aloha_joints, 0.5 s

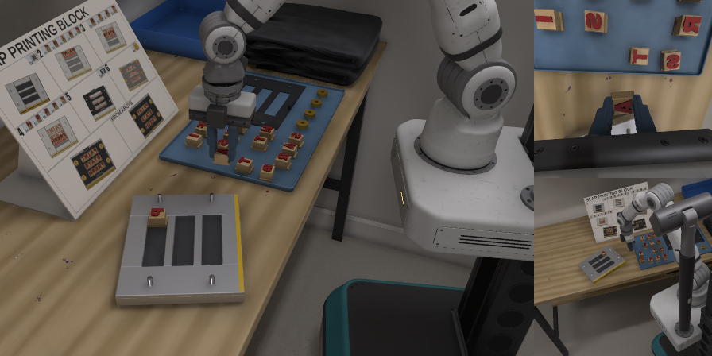R joints -15 25 113 -1 42 -67, 521 124 77, 0 -1 -100, -99 14 0, 25. Torso joints 434. Camera 397 988 655, 4 -81 -59, -100 -8 5
[-0.265, 0.437, 1.975, -0.010, 0.735, -1.161, 0.23, 0.434]

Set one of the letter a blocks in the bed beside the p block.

[-0.462, 0.671, 1.560, -0.001, 0.906, -1.212, 0.17, 0.434]
